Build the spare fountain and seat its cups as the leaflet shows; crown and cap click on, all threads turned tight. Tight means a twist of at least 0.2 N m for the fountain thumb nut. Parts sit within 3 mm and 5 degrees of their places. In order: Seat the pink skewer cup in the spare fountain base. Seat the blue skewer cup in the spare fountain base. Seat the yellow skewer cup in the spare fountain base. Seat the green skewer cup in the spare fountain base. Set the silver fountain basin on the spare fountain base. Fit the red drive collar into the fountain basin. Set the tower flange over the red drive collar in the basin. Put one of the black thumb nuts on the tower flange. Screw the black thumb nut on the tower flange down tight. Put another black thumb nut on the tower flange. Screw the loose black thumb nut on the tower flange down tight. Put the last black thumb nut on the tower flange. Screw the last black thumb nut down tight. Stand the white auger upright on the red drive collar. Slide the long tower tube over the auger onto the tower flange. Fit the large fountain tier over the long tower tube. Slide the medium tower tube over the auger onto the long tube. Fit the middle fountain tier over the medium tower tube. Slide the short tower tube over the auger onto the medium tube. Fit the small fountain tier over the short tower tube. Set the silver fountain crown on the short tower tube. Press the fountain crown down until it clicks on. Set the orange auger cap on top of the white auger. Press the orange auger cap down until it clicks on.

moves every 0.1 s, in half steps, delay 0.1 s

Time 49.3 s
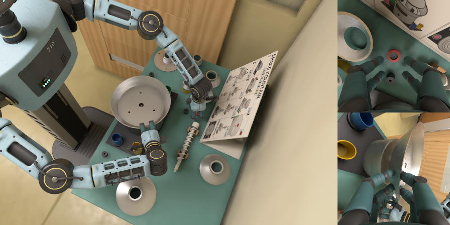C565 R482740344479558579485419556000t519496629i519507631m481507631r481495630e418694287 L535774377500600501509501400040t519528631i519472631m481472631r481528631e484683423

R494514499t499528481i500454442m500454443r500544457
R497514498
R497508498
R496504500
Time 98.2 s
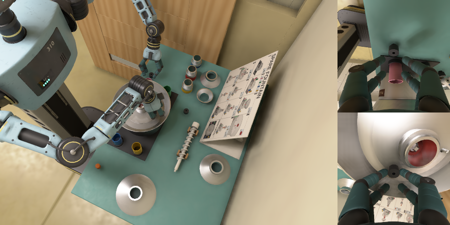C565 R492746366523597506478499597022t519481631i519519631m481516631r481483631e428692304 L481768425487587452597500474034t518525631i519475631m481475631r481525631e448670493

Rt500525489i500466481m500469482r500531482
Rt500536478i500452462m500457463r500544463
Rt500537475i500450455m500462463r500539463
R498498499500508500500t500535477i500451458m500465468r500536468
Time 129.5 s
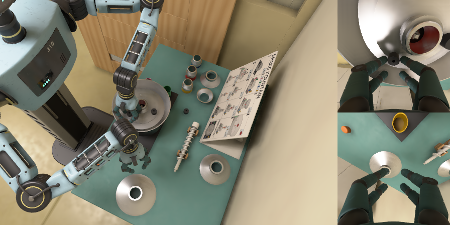C565 R473739306508597477594500533029t518478631i519523631m481522631r481478631e406696275 L461746359493597477596500470023t519520631i519480631m481481631r481520631e486672442

Lt500499500i500502500m500501500r500499500
Lt500485494i500524489m500523489r500478490
Lt500472484i500543471m500540471r500461473
Lt500465477i500550458m500545460r500456461
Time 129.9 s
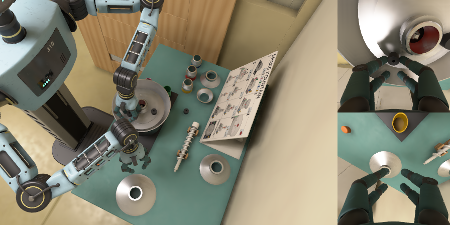C565 R473739306508597477594500533029t518478631i519523631m481522631r481478631e406696275 L461746359493597477596500470020t519518631i519482631m481487630r481514630e486672442

L497498501500502500500t500468480i500547462m500534470r500466471
L496498503500514500500t500468480i500548461r500466471
L494498503500528500500i500548462
L494498503500538500500t500468481
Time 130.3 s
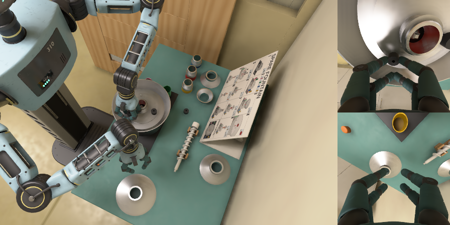C565 R473739306508597477594500533029t518478631i519523631m481522631r481478631e406696275 L461747359492597477595500468017t519516630i519483631m481496626r481505626e486672442

L494498503501544498500
L493498505501546498500
L493498505500546500500t499469481m500533471r500467472
L493498505500546500500i500547463m500533472
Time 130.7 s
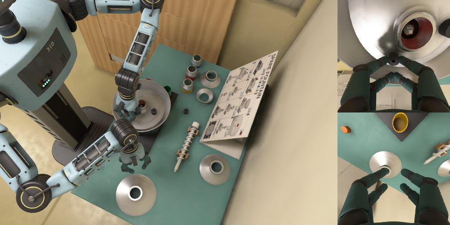C565 R473739306508597477594499533029t518478631i519523631m481522631r481478631e406696275 L460747359487597480585500448017t520516630i519483631m481496626r481505626e486672441

L493498505500546500500r500467473
L494498506500546500500
L494498506500546500500
L494498506500546500500
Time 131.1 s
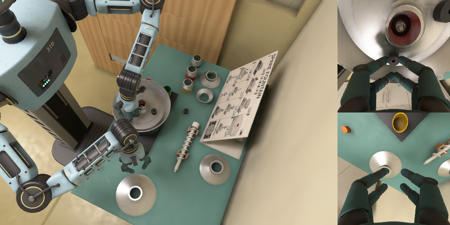C565 R473739306508597477594500533029t518478631i519523631m481522631r481478631e406696275 L459747360482597483569500428017t520516630i519483631m481496626r481505626e486672440

L493498508501546498500
L493498508499548497500e502492488
L495498509500546500500
L496498507500534500500
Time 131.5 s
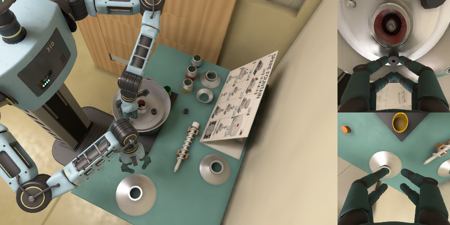C565 R473739306508597477594500533029t518478631i519523631m481522631r481478631e406696275 L458747360479597488549500413017t520516629i519483631m481496626r481506626e486672439

hold
hold
hold
hold
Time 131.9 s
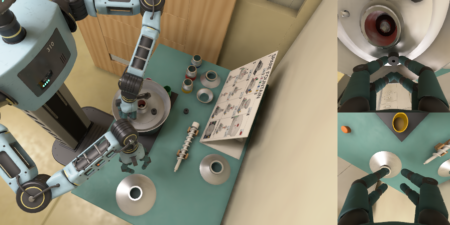C565 R473739305508597477594499533029t518478631i519523631m481522631r481478631e406696275 L458747361477597491536500407017t520516629i519483631m481496626r481506626e486671437

Lt498476488i501539475m500527481r500473481
Lt499491497i500515494m500510495r500490495
Lt500501500i500499500m500499500r500501500
Lt500503500i500497500m500497500r500503500
Lt500503500i500496500m500496500r500504500
hold
